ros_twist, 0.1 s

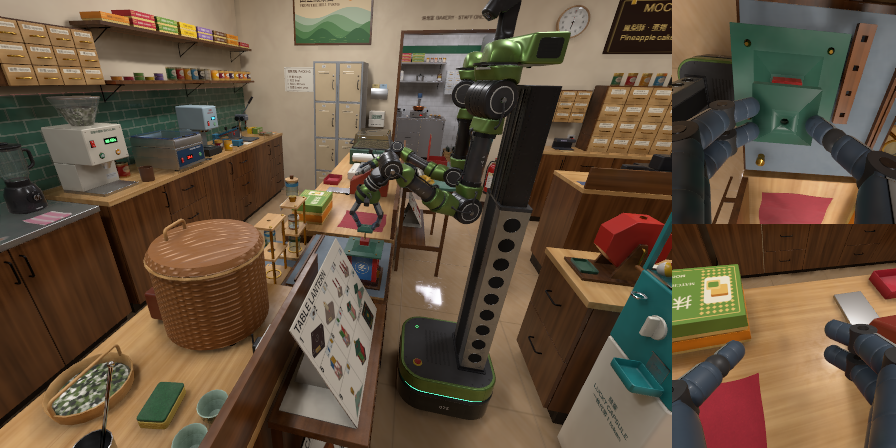R 571 -336 1139, 82 -24 -53, -20 -97 14, 65, tips 0 -42 145, 12 41 146, -12 41 146. L 446 344 1127, -1 -1 -100, 100 -1 -1, 37, tips 0 27 145, 12 -28 146, -12 -28 147. Base. Camera 333 1383 1611, 19 -89 -42, -98 -22 1

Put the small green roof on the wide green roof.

right_twist: {linear: {x: -0.003, y: 0.001, z: 0.002}, angular: {x: 0.00, y: 0.00, z: 0.00}}
right_gripper: {position: 0.066}
right_thumb: {thumb_x: 0.000, thumb_y: 0.000, thumb_z: 0.000}
right_index: {index_x: 0.000, index_y: 0.000, index_z: 0.000}
right_middle: {middle_x: 0.000, middle_y: 0.000, middle_z: 0.000}
left_twist: {linear: {x: 0.004, y: 0.003, z: -0.004}, angular: {x: 0.02, y: 0.03, z: 0.02}}
left_gripper: {position: 0.023}
left_thumb: {thumb_x: 0.000, thumb_y: 0.000, thumb_z: 0.000}
left_index: {index_x: 0.000, index_y: 0.000, index_z: 0.000}
left_middle: {middle_x: 0.000, middle_y: 0.000, middle_z: 0.000}
cmd_vel: {linear: {x: 0.000, y: 0.000}, angular: {z: 0.00}}
